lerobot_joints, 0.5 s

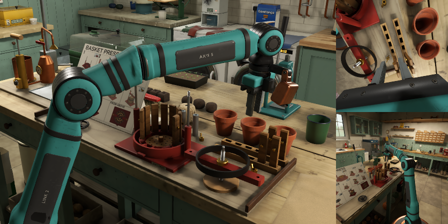R joints 12 16 68 3 98 63, 786 -147 202, -2 6 -100, 96 26 0, 34. Camera 15 -969 660, 45 80 -39, 87 -49 0
{"j1.pos": 12.5, "j2.pos": 15.7, "j3.pos": 67.6, "j4.pos": 3.3, "j5.pos": 98.5, "j6.pos": 62.6, "grip.pos": 31}

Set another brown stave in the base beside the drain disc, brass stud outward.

{"j1.pos": 15.5, "j2.pos": 18.0, "j3.pos": 68.6, "j4.pos": 3.4, "j5.pos": 95.7, "j6.pos": 53.3, "grip.pos": 31}
